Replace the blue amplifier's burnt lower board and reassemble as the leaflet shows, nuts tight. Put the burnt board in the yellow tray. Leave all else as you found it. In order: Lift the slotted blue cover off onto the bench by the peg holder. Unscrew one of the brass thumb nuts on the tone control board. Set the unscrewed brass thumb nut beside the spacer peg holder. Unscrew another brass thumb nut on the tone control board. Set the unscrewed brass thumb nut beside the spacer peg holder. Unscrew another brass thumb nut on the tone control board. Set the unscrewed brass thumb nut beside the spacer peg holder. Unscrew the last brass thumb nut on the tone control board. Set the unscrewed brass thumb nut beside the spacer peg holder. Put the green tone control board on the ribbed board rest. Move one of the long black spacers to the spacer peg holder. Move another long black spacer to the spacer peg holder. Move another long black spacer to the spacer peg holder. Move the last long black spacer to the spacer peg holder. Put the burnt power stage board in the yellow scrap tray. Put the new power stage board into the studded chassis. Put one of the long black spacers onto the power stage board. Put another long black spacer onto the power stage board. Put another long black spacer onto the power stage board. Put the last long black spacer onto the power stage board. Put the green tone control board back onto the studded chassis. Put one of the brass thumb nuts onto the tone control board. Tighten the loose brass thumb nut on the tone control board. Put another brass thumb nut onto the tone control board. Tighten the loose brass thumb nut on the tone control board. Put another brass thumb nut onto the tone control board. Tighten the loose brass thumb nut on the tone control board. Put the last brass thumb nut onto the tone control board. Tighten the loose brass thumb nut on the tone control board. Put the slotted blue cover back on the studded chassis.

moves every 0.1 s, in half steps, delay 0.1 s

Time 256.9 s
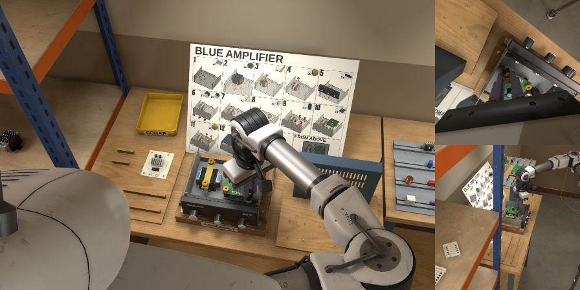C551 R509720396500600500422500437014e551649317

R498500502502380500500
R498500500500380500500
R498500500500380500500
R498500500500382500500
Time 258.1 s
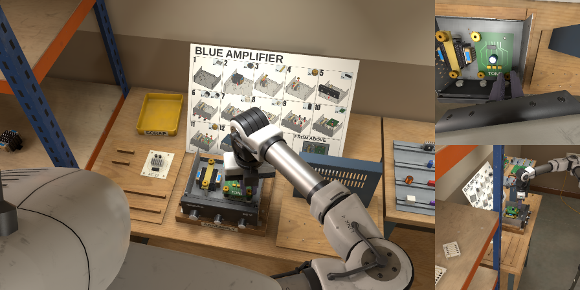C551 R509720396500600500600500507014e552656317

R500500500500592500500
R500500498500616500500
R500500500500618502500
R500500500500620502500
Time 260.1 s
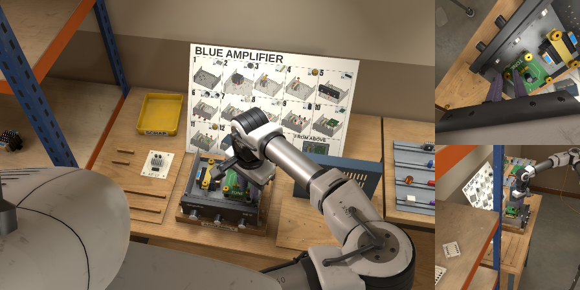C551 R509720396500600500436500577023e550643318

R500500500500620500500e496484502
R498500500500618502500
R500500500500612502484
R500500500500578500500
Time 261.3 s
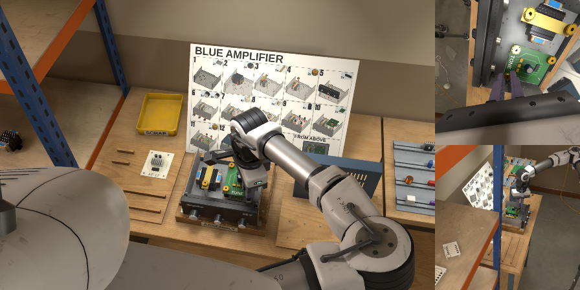C551 R509720396500600500460500592013e550642318

R500500502502386498500
R500500502502386500500
R500500502500386500500
R500500502500386500500
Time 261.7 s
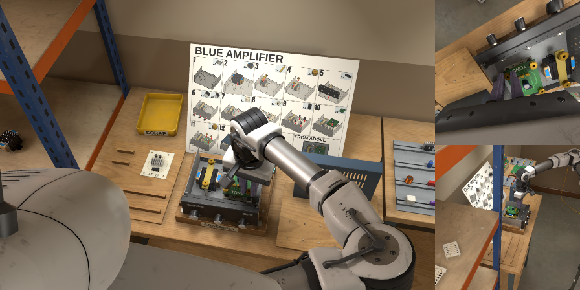C551 R509720396500600500405500530013e550646318

R498500502500386500500
R498500502502388500500
R498500502502386500500
R498500502500386500500e504522500
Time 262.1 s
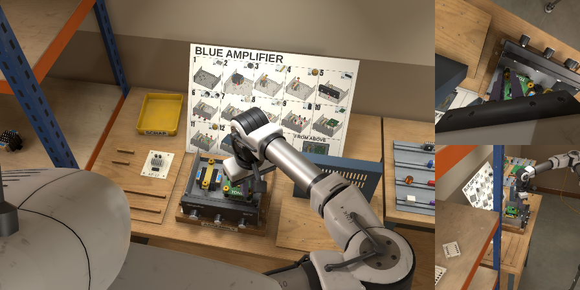C551 R509720396500600500415500448013e551649317

R498500502500386500500
R496500500500386500500
R496500500502386500500
R496500500500386500500
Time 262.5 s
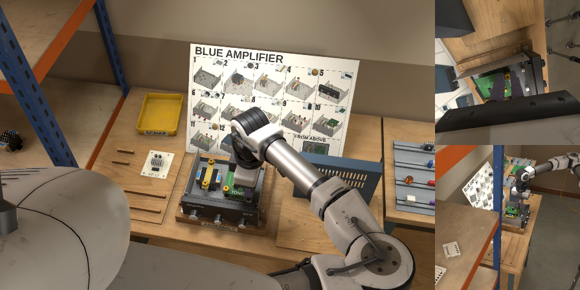C551 R509720396500600500484500401013e551652317

R498500500500386500500
R498500500500386500500
R498500500500386500500
R498500500500386500500
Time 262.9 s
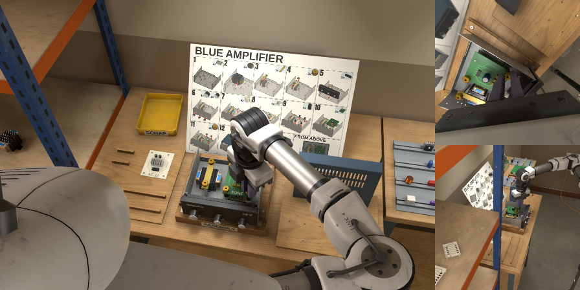C551 R509720396501600500564500423013e552654317

R498500500500386500500
R500500500500386500500
R500498500500394500500
R500496500500434500500e500512502
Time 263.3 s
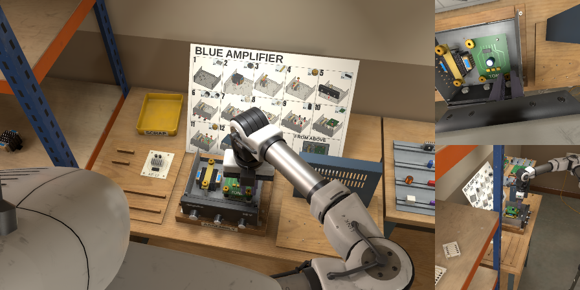C551 R509720396500600500599500487013e552655317

R500494500
hold
hold
hold
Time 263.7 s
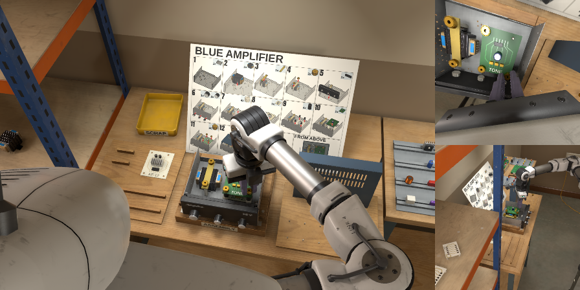C551 R509719396500600500596500527013e552657317

R500488500
R500476498
R506466494500506500500
R515462487500516500500
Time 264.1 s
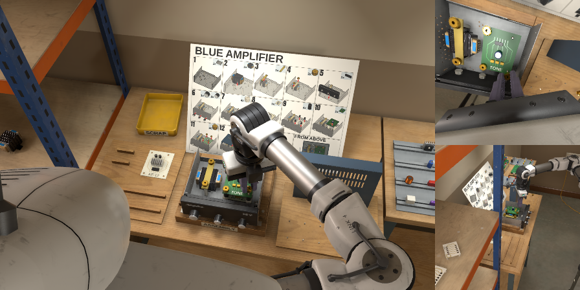C551 R509715396500600500596500526013e552655317

R532472470500536500500
R549486455500556500500
R567498444498574500500
R583506444498588500500
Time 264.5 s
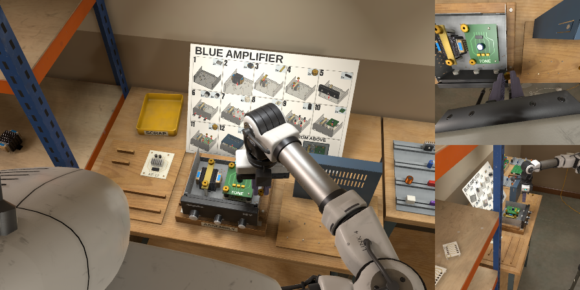C551 R517710388500600500600500494013e553652307

R597516455500596500500
R608524468500598500500
R614526474500600500500
R613528476500600500500
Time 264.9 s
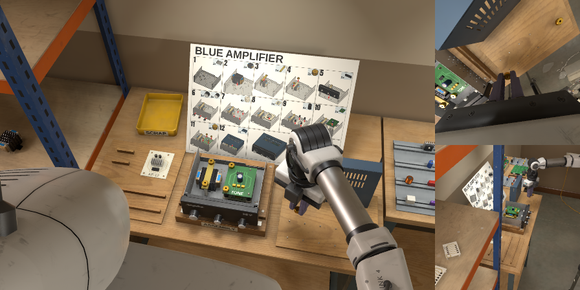C551 R536714380500600500577500436013e552651291

R613528476500600500500
R609528478500596500500
R591530481500580498500
R569532486500560498500
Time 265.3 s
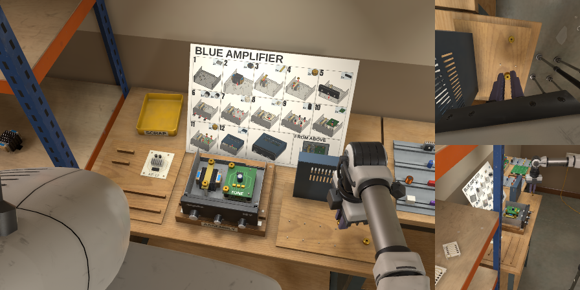C551 R560720374499600500512500401013e551653285

R540542492500538498500
R520554497500518498500
R508554500500506500500
R502542500500502500510
